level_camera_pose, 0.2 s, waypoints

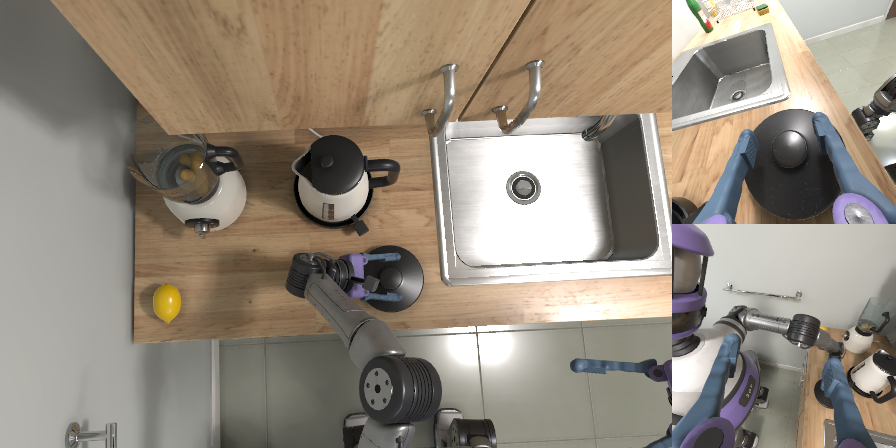R 320 703 -111, -88 41 -23, -15 22 96, 100. L 128 1177 91, 85 53 3, 3 0 -100, 68. Camera 1247, 1 99 17, 100 -1 0
R580676222412541477485522596100 L532794273585553503503500400068

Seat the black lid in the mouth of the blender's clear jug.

L533801273585553503504500400068
